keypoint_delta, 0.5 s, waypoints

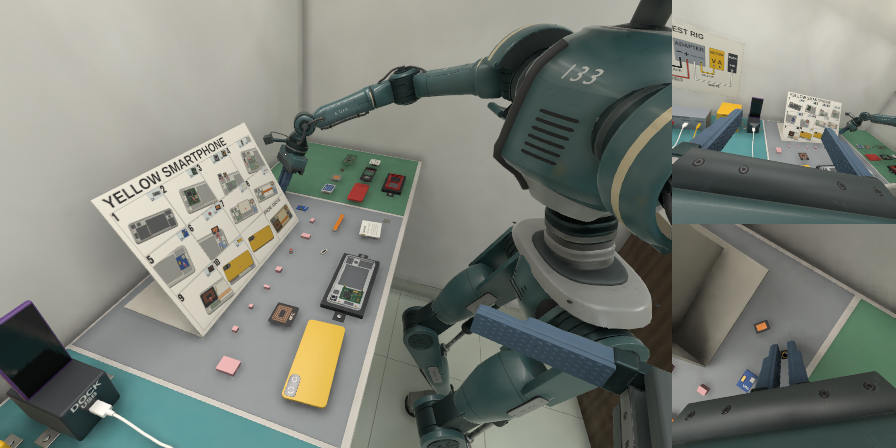R -141 505 898, -33 93 -17, -45 0 89, 11. L 82 177 89, -84 7 54, 54 -5 84, 110. Base. Camera 546, 3 58 82, 100 -6 0

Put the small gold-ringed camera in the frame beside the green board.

R611479354481500525500500522 L500500500 B500500500
